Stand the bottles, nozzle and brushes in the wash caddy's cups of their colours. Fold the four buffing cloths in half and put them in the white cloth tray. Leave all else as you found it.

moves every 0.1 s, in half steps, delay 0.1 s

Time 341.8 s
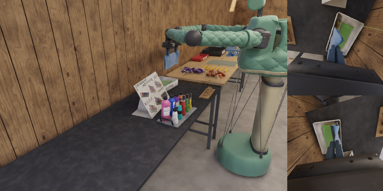C523 R578601764492599506583510445005e678549845 L552600725492599506417490555004e588543597

R434514531505506508500 L424516538505508508500
R436522530505506508500e465516473 L428522536505506508500
R439530528504506507500e469518475 L431530533505506508500
R443538526504506507500e468522473 L435540533505506508500
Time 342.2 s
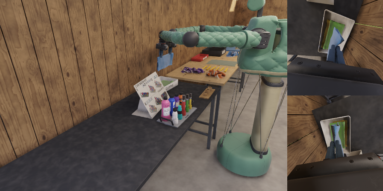C523 R564605771487599510580516442005e673551842 L536605733488599510420485558004e586546607

R449552524504506507500e467530471 L440552530505504508500
R450556523504504507500 L444554527505504508500
R455562522504504507500 L450562526505504508500
R458566520504504507500 L454566525504504507500
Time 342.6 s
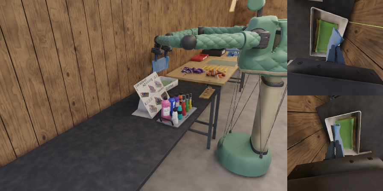C523 R552616776484598513577520439005e669555838 L523616740484598513423479561004e585552615

R463570517504504507500 L459570522504504507500
R466572518504504507500 L464574521504504507500e501554557
R469576515 L466576518e502554561
R476576514 L473576518502502503500e505556562
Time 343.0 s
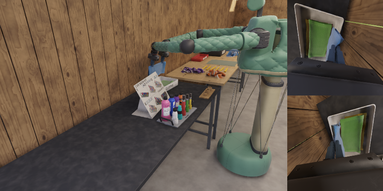C523 R544631781481597516574525438005e666562835 L514632745481597516425476562004e585561623

R483572511501500502500 L482570512e506556553
R489558509 L489558509e508548545
R493542504501500502500 L493542504e507540541
R497528502 L497528502e506532539
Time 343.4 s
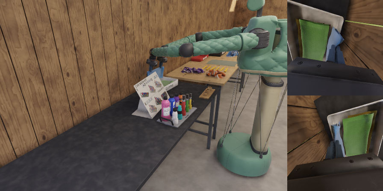C523 R541646783481597516574525438005e663570832 L510646747481597516426475562004e585569629

R500510500 L498512501
hold
L502496499501500502500
hold
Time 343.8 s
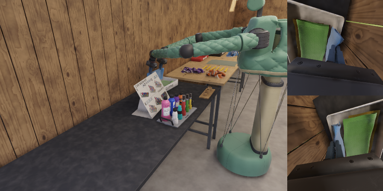C523 R540649784480597516574526438005e663572831 L510649748481597517426475562004e586571631

R501498497
hold
hold
hold
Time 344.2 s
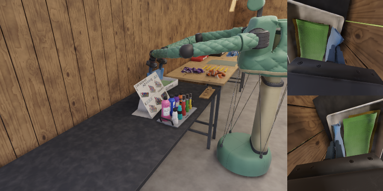C523 R540649783480597516574526438005e663572831 L510649748480597517426474562004e586571631

hold
L503496498501502502500
hold
R505496497 L505496497
R509496492 L510494493
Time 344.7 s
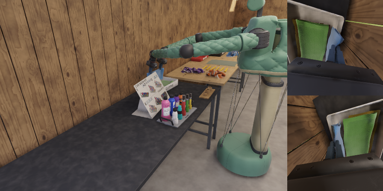C523 R540649783480597516574526438005e663572831 L510649748480596517426474562004e586571630

R514498488 L516496487
R519502485 L521502484
R517510486e488512486 L516510485
R511520488e486514483 L512518490
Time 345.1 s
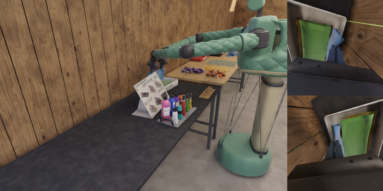C523 R543650781480597516574526438005e664572832 L513650746480596517426474562004e586571627

R509524492 L509524492
R511526491502502499500 L512526492
R514520488 L515522490
R517518486 L517518486
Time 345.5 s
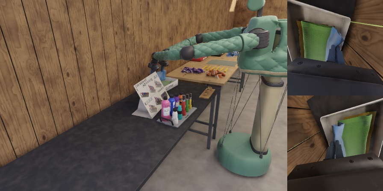C523 R544655779481597517574526437005e664574832 L514655744480597517426474562004e586574625

R519514485 L520514482
R520512482 L520512482
R521514481 L521514481
R522516483 L521514481e501514504
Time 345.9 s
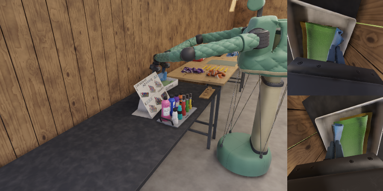C523 R548659776481597517573526437005e664576832 L518659741480596517427474562004e586576621

R521516484 L521514484
R521514484 L521514484
R521514484 L521514484
R522514483 L522514483
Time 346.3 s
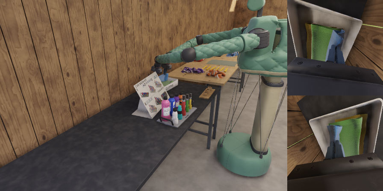C523 R552663773481597517574526437005e665578832 L522663738480596517426474562004e586576617

R521514484 L520514482
R521514484 L520516482
R521516484e492514488 L520516482
R521516484e492514488 L522516486
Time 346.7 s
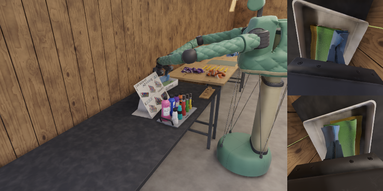C523 R556666770481597517574526437005e666580833 L526666734480596517426474562004e587578613

R519516485e492516488 L519516485
R519518485497500499500 L519516485
R519518485 L519516485499500498500
R519516485499500498500 L519516485
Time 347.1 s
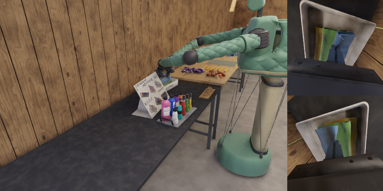C523 R559671767481597516574525437005e667582833 L529670731480597517426474562004e587580609

R519518485 L519518485499502498500
R517518486 L519520485
R517518486499500498500 L517518486e500514512
R517518486 L516518487497500499500
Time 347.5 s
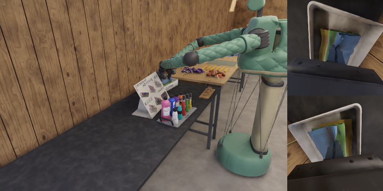C523 R563675764482597516574524437005e667584832 L533675729482597516426475563004e588582607

R516518487 L514514488
R512514492499500498500 L513512491
R508506495 L508506495500500500500
hold
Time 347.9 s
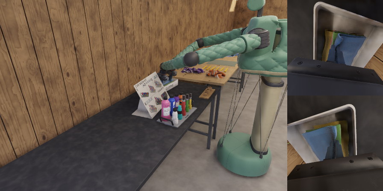C523 R565679762483597515574523437005e667587832 L535678726482597515426476563004e588582606

hold
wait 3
R501496502
hold
hold
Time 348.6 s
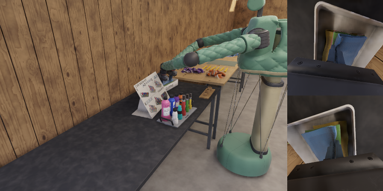C523 R565679762483597515574523437005e667587832 L535679726482597515426477563004e588583606

R502496499500500500535 L503494501500500500536
hold
L502496499
L502498499
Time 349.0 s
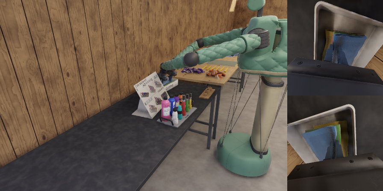C523 R565679762483597515574522437013e667587832 L535678727482597515426477563026e588582606

hold
hold
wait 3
R504496499 L503496498
R508494497498500501500 L505492497
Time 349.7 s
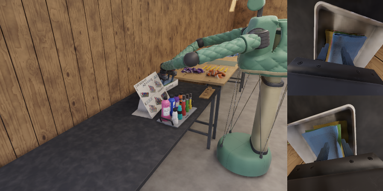C523 R565679762483597515574522437040e667587832 L535679727482597515426477563040e588583606

R509490496 L507490496499500498500
R508490495 L507490496
R505492497
hold
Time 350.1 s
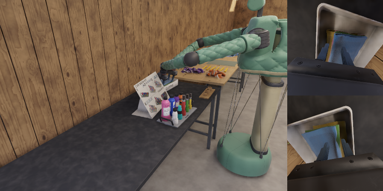C523 R566678761483597514574522437040e668587833 L536677726483597515426478563040e588582605

L503496501
hold
hold
R504488499 L502488499500498500500
R504476499500500500505 L502476499499498498505
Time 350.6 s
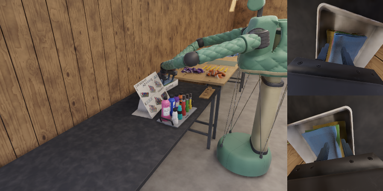C523 R566677761483597514574522437040e668586833 L536677726483597515426478563040e588582605

R502458499499500498500e489482495 L502458499
R502444499498500497529 L504444499496500498529
R502426499496500498500 L504428499496500498500
R503414501495498496526 L503412501495500496526e492464517
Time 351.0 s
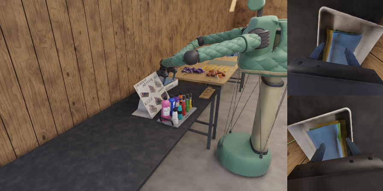C523 R567669761484598513574521436069e668582834 L536669726485598513425480563069e588578604

R503404501497498495500 L502404499495500496500e493460514
R504400499496500493520 L504400499494500494520e494458513
R506402498496500493500 L509404496496498493500e494464516
R510406501496498493500 L511406495495496492500e495464515
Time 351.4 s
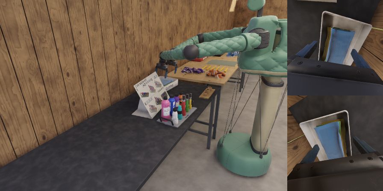C523 R567649761488599510576516436110e669574837 L537649726488599510424484563110e587569603

R514410500495496492500 L513408491495496492500e495464515
R516406499493494493500 L519406490493496493500
R521412498492494491500e498470501 L523410487493494493500
R523412499495494492500e502468503 L527414487492492491500
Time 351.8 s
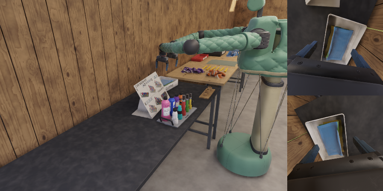C523 R569631761492600505578509438110e671566839 L540631724492600505422491562110e586559602

R531416499495492492500e502470503 L534416482493492490500
R537422497495490492500 L545420478495492492500
R549432494496490493500 L556432473496490493500
R556438490497488495500 L567436470498488497500
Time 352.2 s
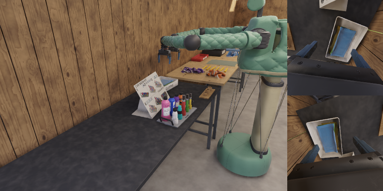C523 R576615761498600501582502443110e673558842 L547615720498600501418498557110e587551599

R559452488498488497500 L571454470498488497500e506482477
R554464488499490498500e510490508 L566464473499490498500
R543478493500492500500e508492504 L551476479499492498500e502498489
R532482494500494500500 L539482484499494498500e502506492
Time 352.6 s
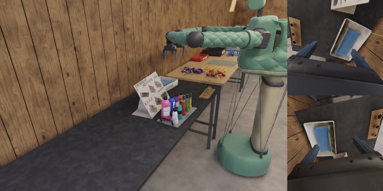C523 R587606759499600500586501449110e679555846 L560605714499600500414499550110e589545592

R519494497 L524496489
L509492496500498500500
hold
R503498498
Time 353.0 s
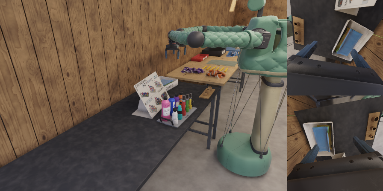C523 R590604759499600500587501451110e680553847 L564605713500600499412500548110e590544589

hold
hold
hold
R503498498
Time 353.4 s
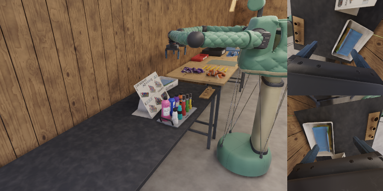C523 R590604758499600500587500451110e680553847 L564605713500600499412500548110e590544588

R503498498
hold
hold
hold
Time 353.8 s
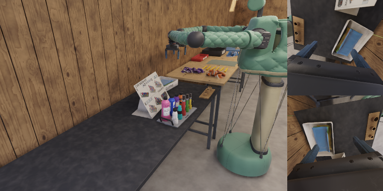C523 R590605758499600500587500451110e680553847 L564605713500600499412500548110e590544589

hold
hold
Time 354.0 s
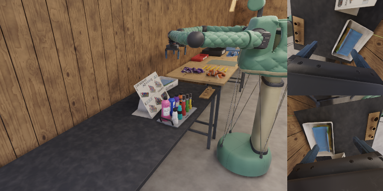C523 R590605758499600500587500451110e680553847 L564605713500600499412500548110e590544589

L502496499
done
